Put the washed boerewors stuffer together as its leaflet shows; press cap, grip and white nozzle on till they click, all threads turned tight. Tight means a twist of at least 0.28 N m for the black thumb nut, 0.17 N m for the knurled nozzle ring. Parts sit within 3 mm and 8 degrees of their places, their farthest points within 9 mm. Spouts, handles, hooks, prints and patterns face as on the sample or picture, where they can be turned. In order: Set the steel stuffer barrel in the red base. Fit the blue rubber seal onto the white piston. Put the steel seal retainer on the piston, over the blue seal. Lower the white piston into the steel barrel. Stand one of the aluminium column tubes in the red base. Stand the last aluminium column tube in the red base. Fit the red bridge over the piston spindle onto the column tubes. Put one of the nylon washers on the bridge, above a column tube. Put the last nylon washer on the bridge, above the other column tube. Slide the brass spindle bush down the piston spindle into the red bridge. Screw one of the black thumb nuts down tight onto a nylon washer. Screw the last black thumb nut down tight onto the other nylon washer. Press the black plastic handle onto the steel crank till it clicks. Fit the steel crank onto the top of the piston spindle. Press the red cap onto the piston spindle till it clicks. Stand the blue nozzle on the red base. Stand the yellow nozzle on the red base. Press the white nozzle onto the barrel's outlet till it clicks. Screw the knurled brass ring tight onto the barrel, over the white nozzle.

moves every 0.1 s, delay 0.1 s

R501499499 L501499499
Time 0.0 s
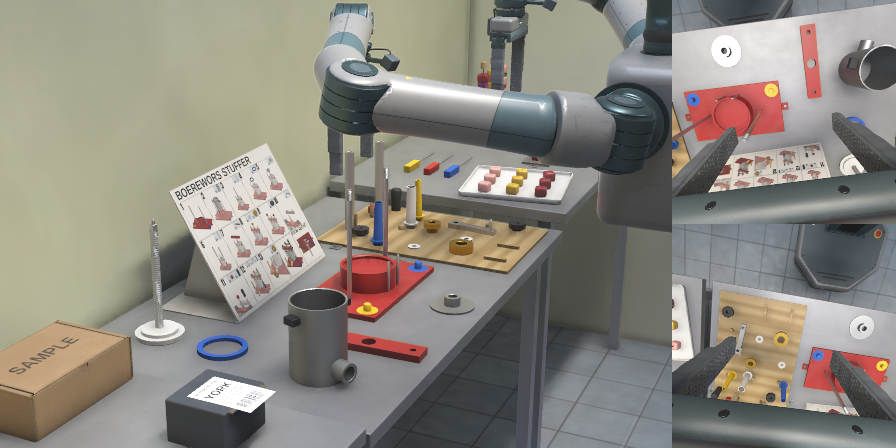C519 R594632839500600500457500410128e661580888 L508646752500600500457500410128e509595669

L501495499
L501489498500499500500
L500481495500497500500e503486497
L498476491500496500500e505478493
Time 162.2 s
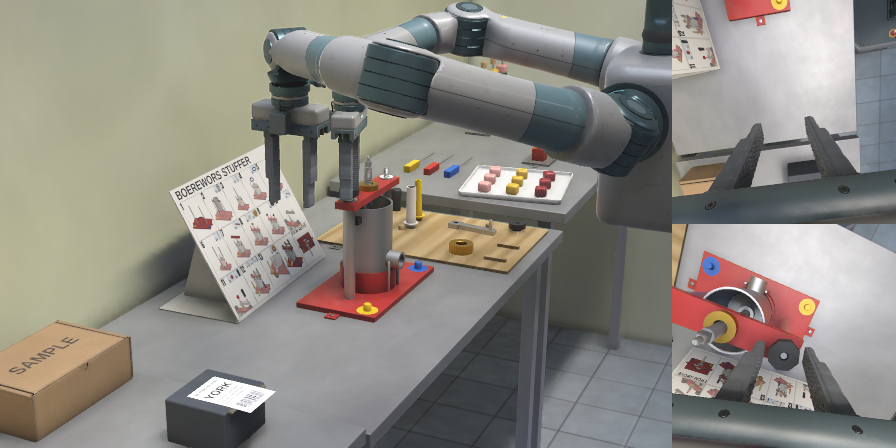C519 R507668776500600500480500402052e571593832 L481650705500600500589500454057e523579631

R502499500
R502499501500500500460
R502499501500500500460
R502499500500500500462
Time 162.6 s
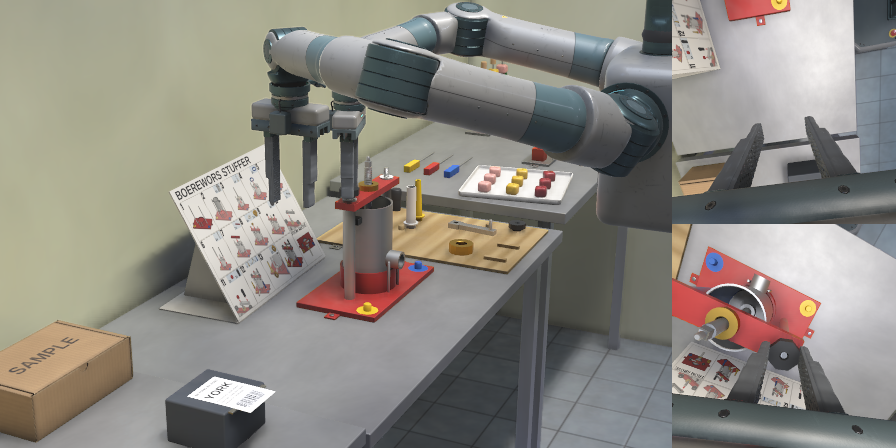C519 R507668776500600500483500401038e571593832 L481650705500600500589500454057e523579631

hold
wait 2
R502499500500522500500
R502499500500544500500
R502499500500560500500
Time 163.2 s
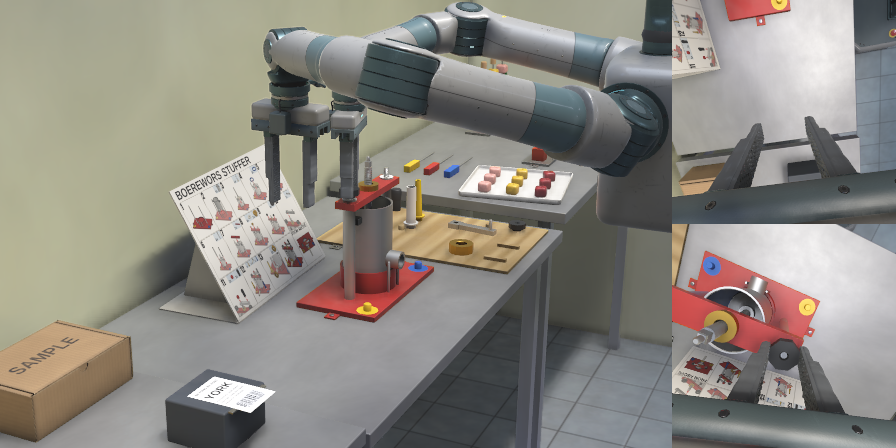C519 R507668776500600500472500404038e571593832 L481650705500600500589500454057e523579631

R502499500500565500500e500492496
R502499500500567500500
R502499500500568500500
R502499501500568500500
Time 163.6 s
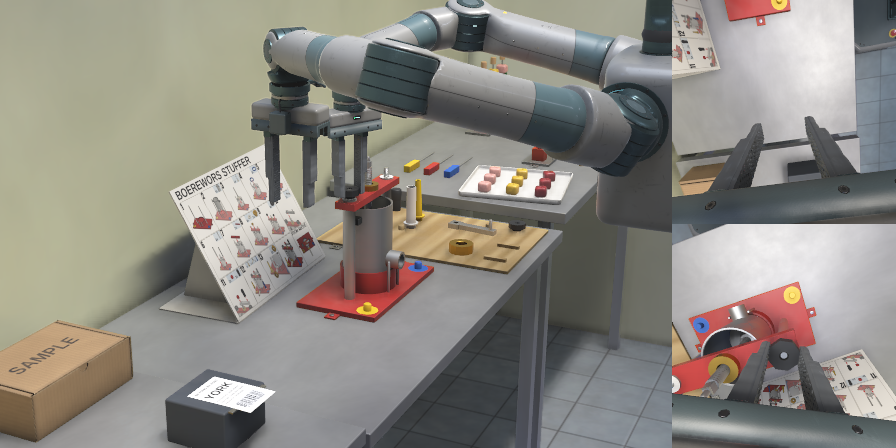C519 R507668776500600500414500448038e572590832 L481650705500600500589500454057e523579630

R502499501500568500500e500490494
R502499501500568500500
R502499501500569500500
R502499500500569500500
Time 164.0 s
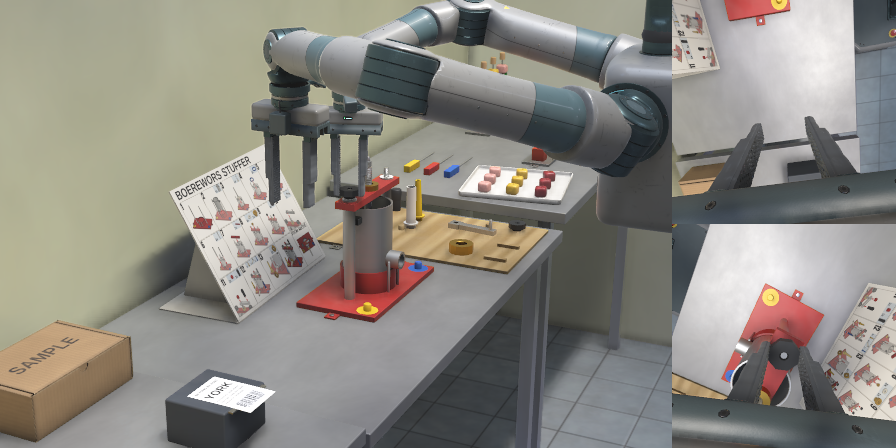C519 R507668776500600500403500523038e572587830 L481650705500600500589500454057e523579630

R502499500500568500500
R502499500500568500500e500487491
R502499500500568500500
R502499500500568500500
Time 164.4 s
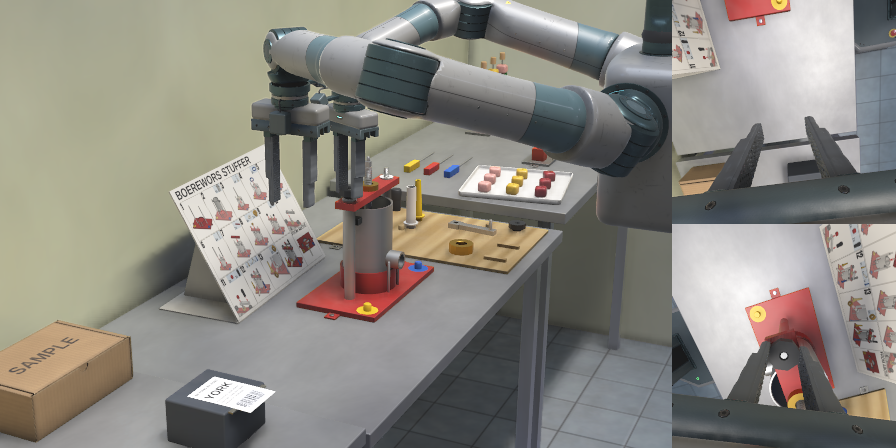C519 R507668776500600500448500585038e572583829 L481650705500600500589500454057e523579631

R502499500500568500500
R502499500500568500500
R502499500500568500500
R502499500500568500500e500485486
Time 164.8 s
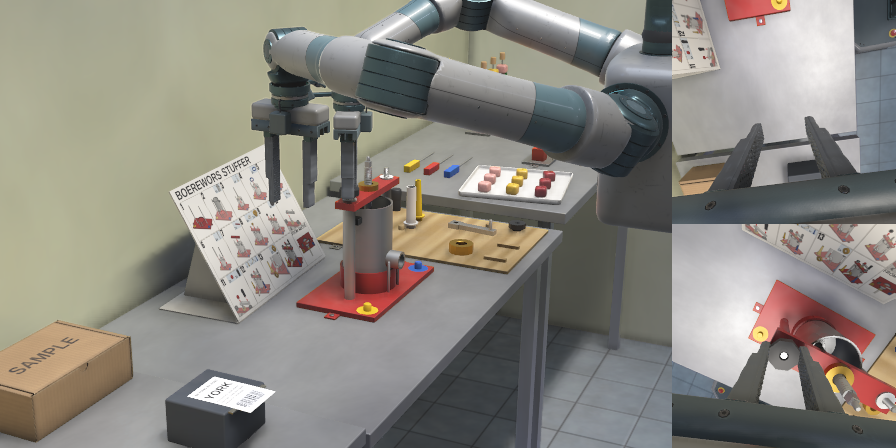C519 R507668776500600500523500597038e573578826 L481650705500600500589500454057e523579631

R502499500500568500500
R502499500500568500500
R502499500500568500500
R502499500500568500500
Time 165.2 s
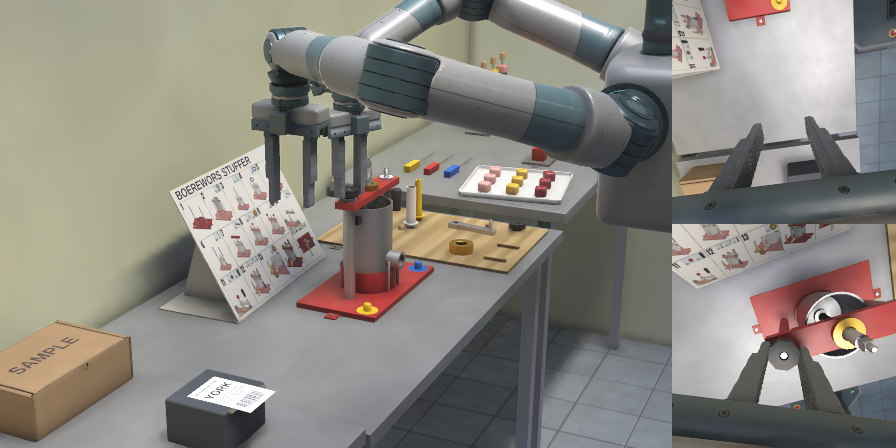C519 R507668776500600500585500553038e574572822 L481650705500600500589500454057e523579631

R502499500500568500500
R502499500500568500500
R502499500500568500500
R502499500500568500500
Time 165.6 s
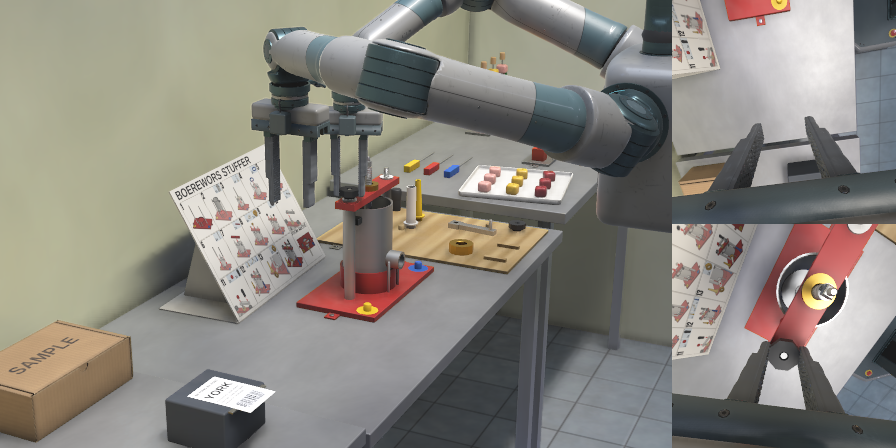C519 R507668776500600500598500479038e574566817 L481650705500600500589500454057e523579631

R502499500500565500500e500485474
R502499500500547500500
R502499500500526500500
hold
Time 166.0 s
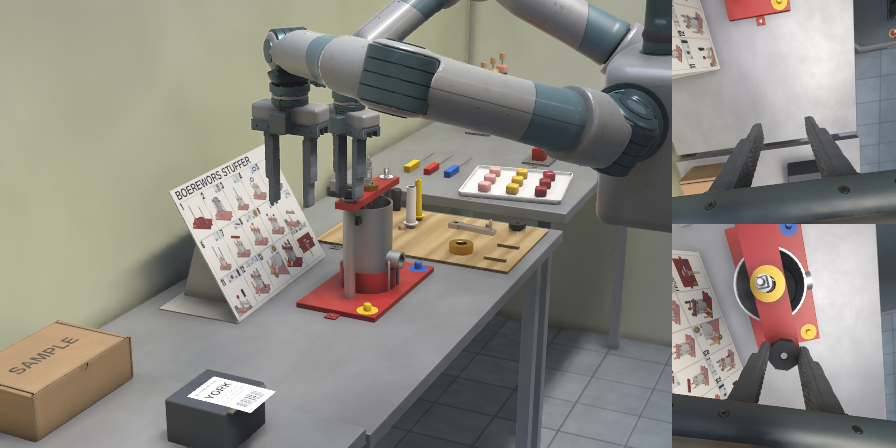C519 R507668776500600500564500423038e575560810 L481650705500600500589500454057e523579631

hold
hold
hold
R502499500500500500514
hold
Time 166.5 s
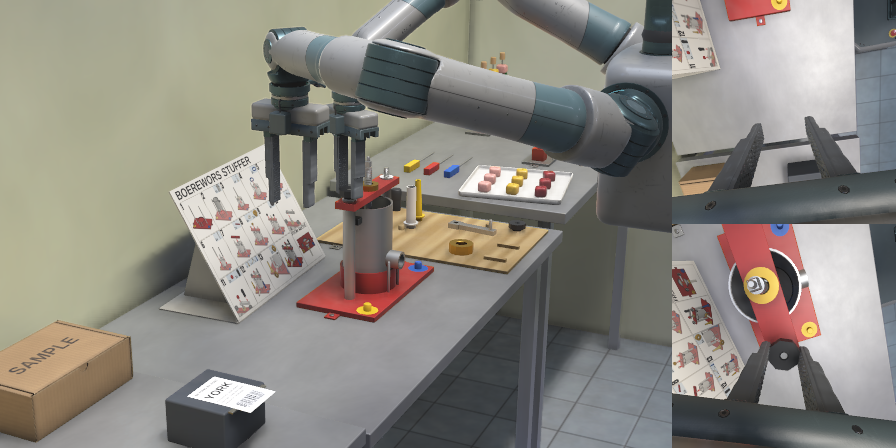C519 R507668776500600500560500420038e575559809 L481650705500600500589500454057e523579631

hold
R501499501
R501499501500487500500
R501499501500465500500
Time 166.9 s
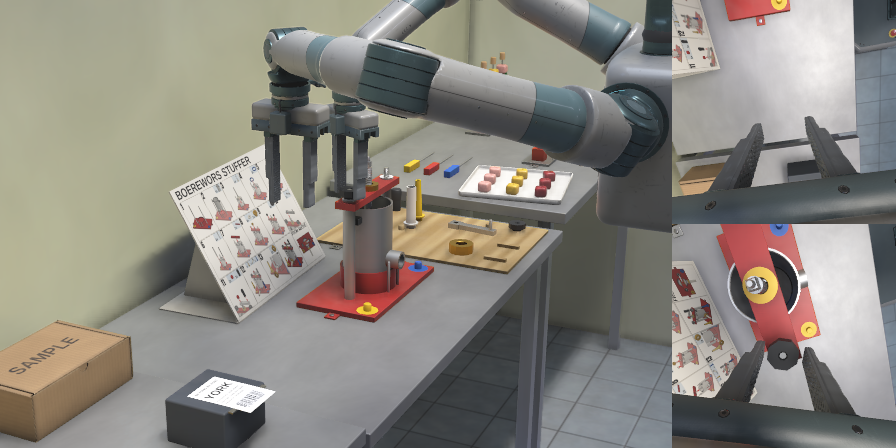C519 R507668776500600500560500420052e575559809 L481650705500600500589500454057e523579631

R501499501500445500500
R501499501500433500500
R501499501500429500500
R502499501500428500500
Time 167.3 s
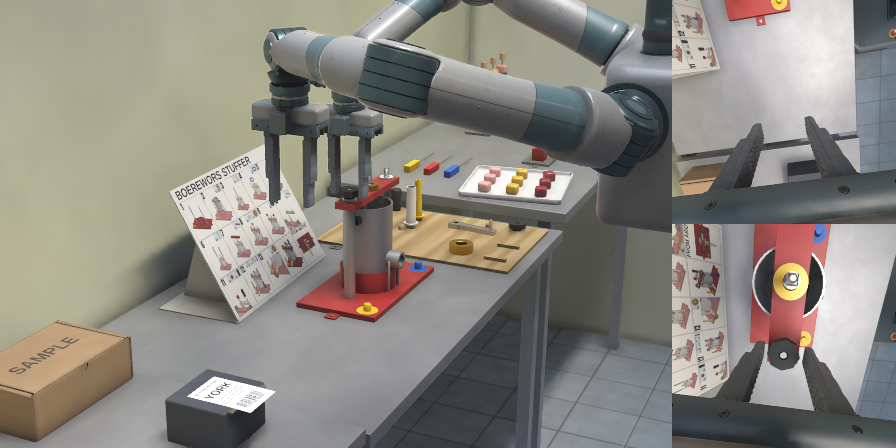C519 R507668776501600500591500459052e575563814 L481650705500600500589500454057e523579631

R502499500500428500500
R501499501499428501500
R501499500499427500500
R501499501500427500500
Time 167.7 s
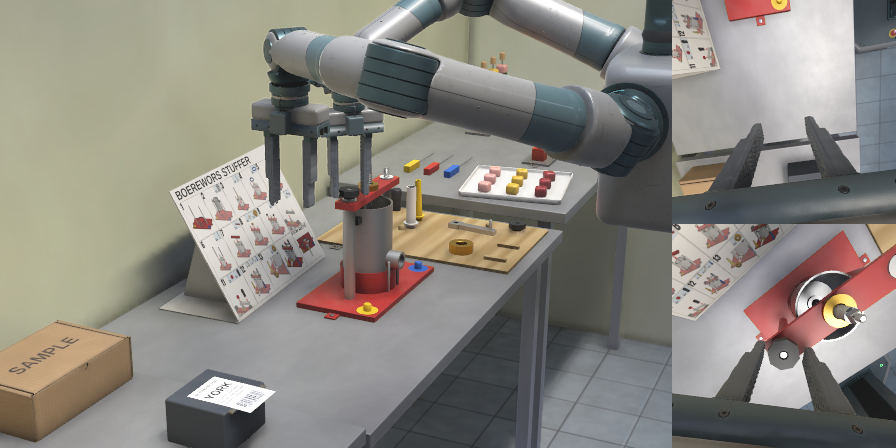C519 R507668776501600500592499540052e574570820 L481650705500600500589500454057e523579631

R502499500500427500500e496520510
R502500501500428501500
R502499501500428500500
R502499500500428500500
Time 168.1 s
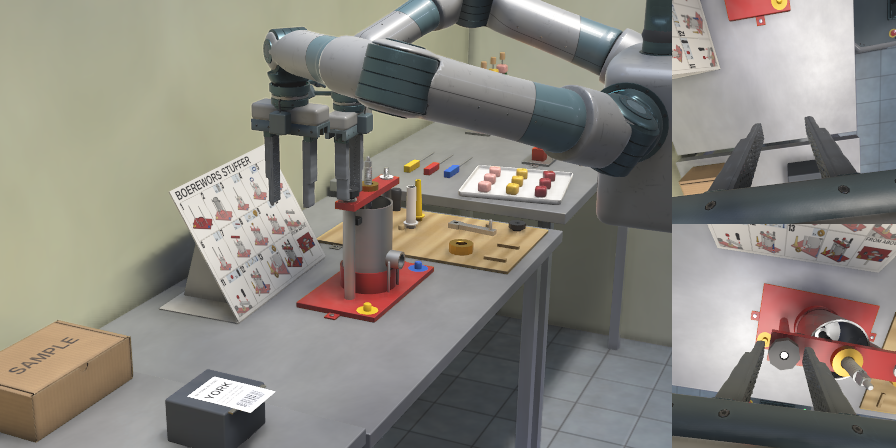C519 R507668776500600500532500595052e573576825 L481650705500600500589500454057e523579631

R501499500500427500500e497517506
R501499501499427500500
R501499501499427500500
R502499501500428500500
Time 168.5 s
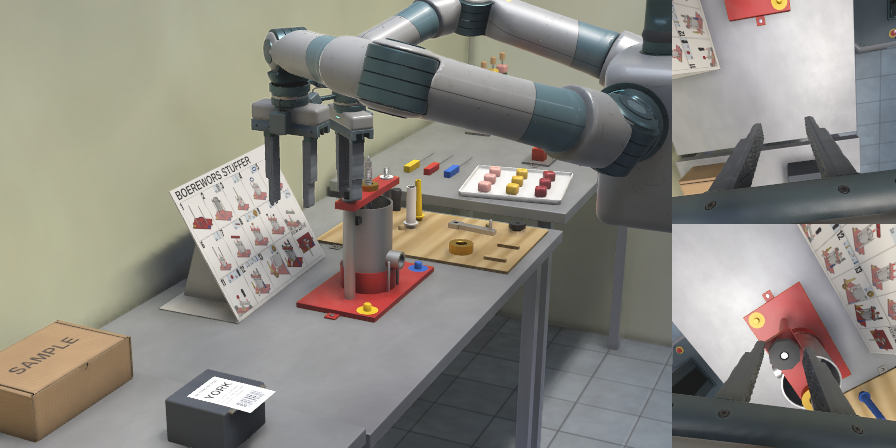C519 R507668776500600500452500588052e572581828 L481650705500600500589500454057e523579631

R501499500500428500500
R502499500500428500500
R501500500500427500500e497515502
R502499500500427500500
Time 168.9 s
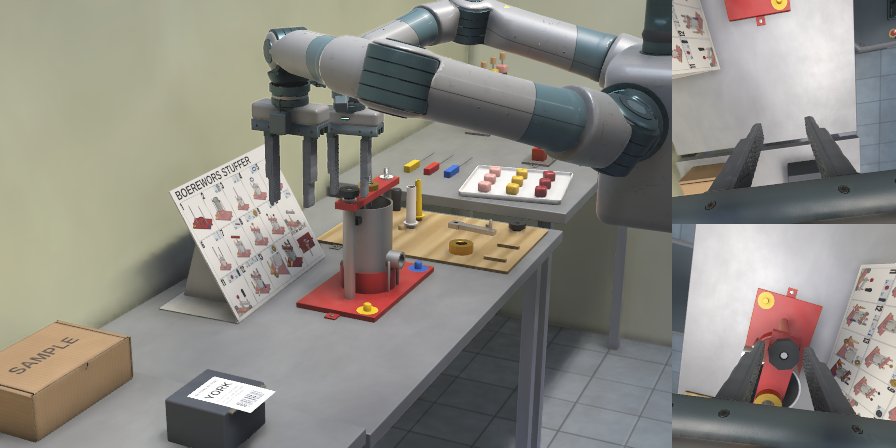C519 R507668776500600500403500524052e572587830 L481650705500600500589500454057e523579631

R502499500500427500500
R502499501500427500500
R501499501500427500500e498512501
R501500501500428500500
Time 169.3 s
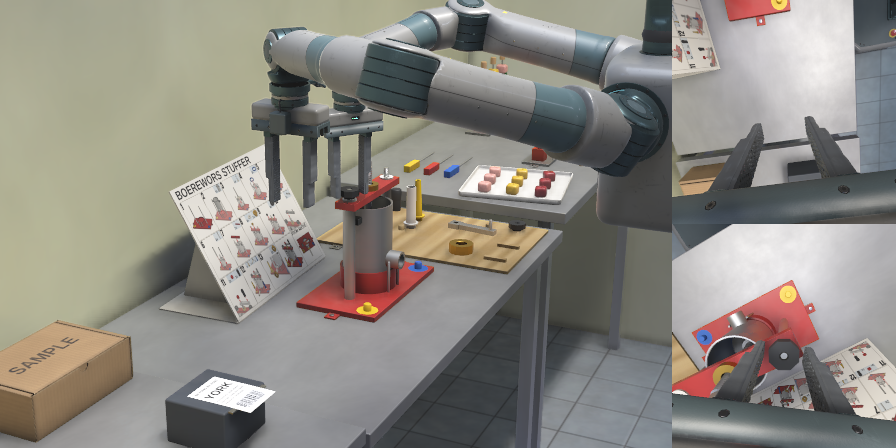C519 R507668776500600500417500444052e571591832 L481650705500600500589500454057e523579631

R501499500500438500500
R502499500500455500500
R502499500500473500500
hold
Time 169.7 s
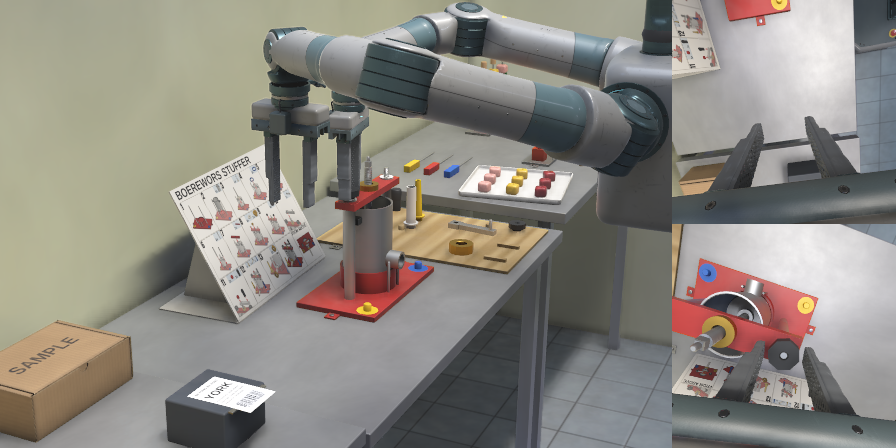C519 R507668776500600500475500403052e571593832 L481650705500600500589500454057e523579631

hold
hold
R502499500500500500460
R502499501500500500460
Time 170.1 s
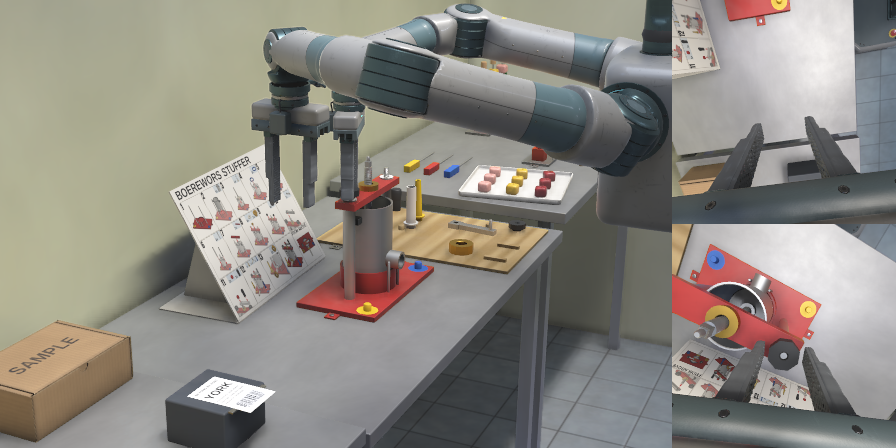C519 R507668776500600500486500401052e571594832 L481650705500600500589500454057e523579630

R502499501500500500460
hold
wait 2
R501499500500522500500
R501499500500543500500
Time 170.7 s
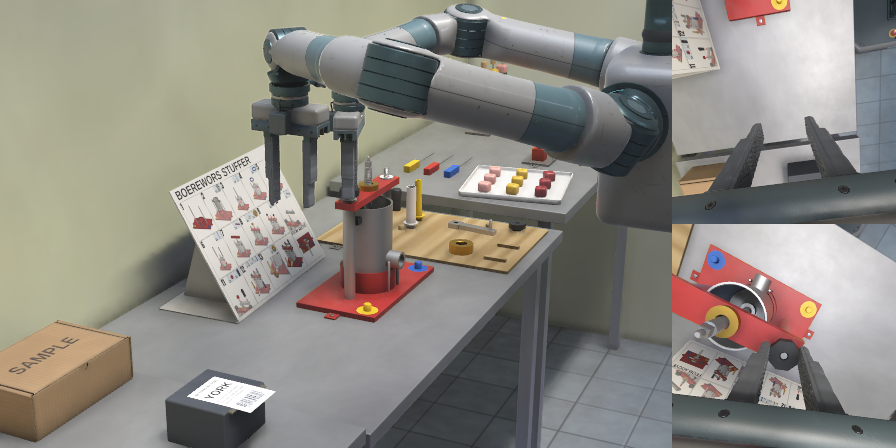C519 R507668776500600500486500401038e571594832 L481650705500600500589500454057e523579630

R501499500500560500500e500493496
R501499500500565500500
R501499500500567500500
R502499501500568500500
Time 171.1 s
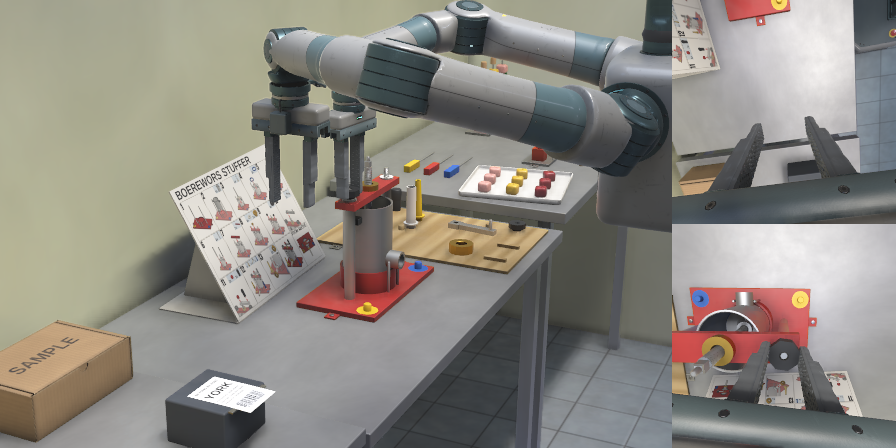C519 R507668776500600500435500424038e571592832 L481650705500600500589500454057e523579631

R502499501500568500500e500489495
R502499501500568500500
R502499501501568500500
R502499501501569500500
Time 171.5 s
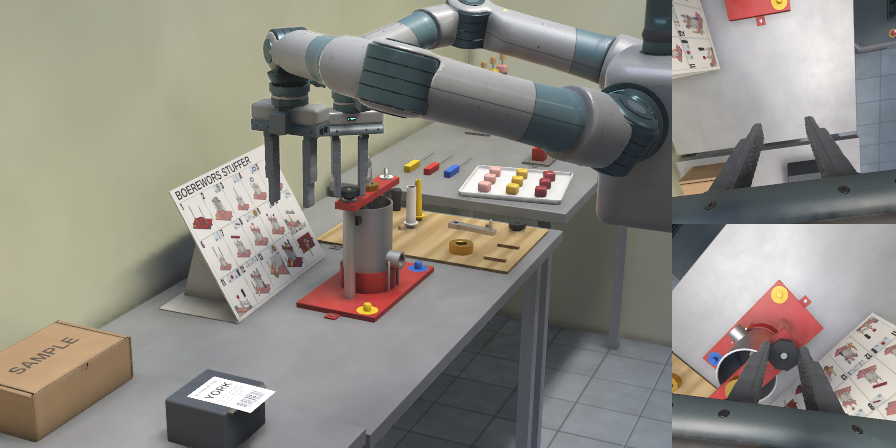C519 R507668776500600500400500491038e572588831 L481650705500600500589500454057e523579631

R502499500501569500500
R502499500501568500500
R502499500501568500500e499488490
R502499500500568500500
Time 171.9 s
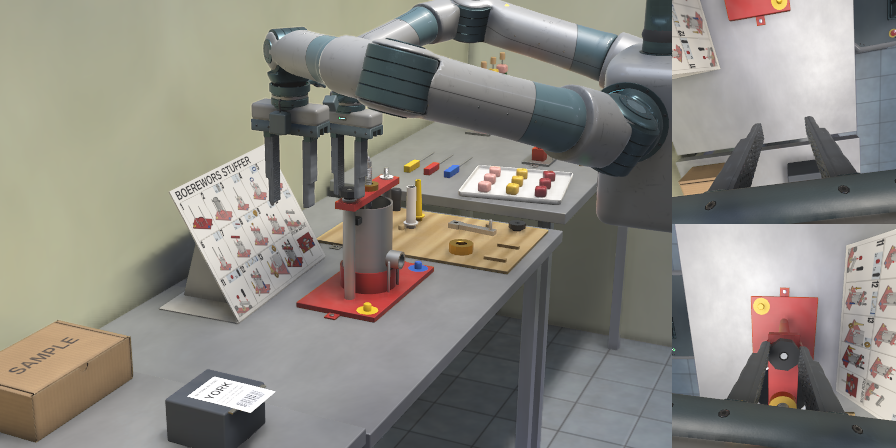C519 R507668776500600500423500564038e572584830 L481650705500600500589500454057e523579631

R502499500500568500500
R502499500500568500500
R502499500500568499500e500486487
R502499500500568499500
